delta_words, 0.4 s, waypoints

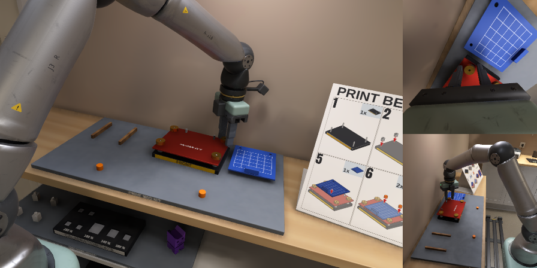R 101 347 649, 0 100 0, 38 0 -92, 34. Camera 1261, 4 46 88, 100 -9 0

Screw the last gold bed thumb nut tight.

R right 0 ccw 51
